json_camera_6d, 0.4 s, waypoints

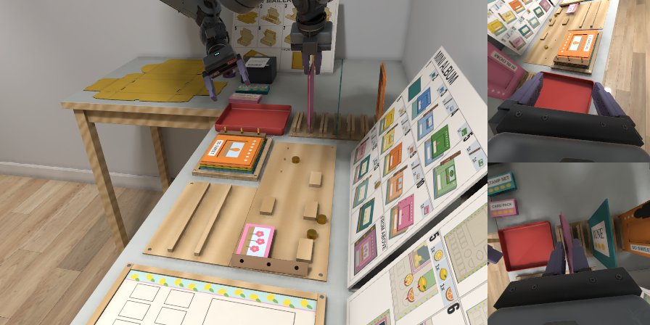R 178 -247 961, 17 56 81, 97 7 -25, 18. L -41 -210 1045, 26 88 -41, -89 38 25, 94. Base. Camera 463, -5 -86 -52
{"right": {"position": [0.178, -0.247, 0.961], "rotation": [0.196, -0.822, 0.534, 0.966, 0.068, -0.250], "gripper": 0.018}, "left": {"position": [-0.041, -0.210, 1.045], "rotation": [-0.372, -0.298, -0.879, -0.892, 0.378, 0.249], "gripper": 0.094}, "base": [0.000, 0.000, 0.000]}

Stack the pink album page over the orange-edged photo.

{"right": {"position": [0.179, -0.240, 0.965], "rotation": [0.195, -0.824, 0.532, 0.966, 0.067, -0.251], "gripper": 0.000}, "left": {"position": [-0.041, -0.211, 1.044], "rotation": [-0.371, -0.298, -0.879, -0.892, 0.378, 0.249], "gripper": 0.094}, "base": [0.000, 0.000, 0.000]}
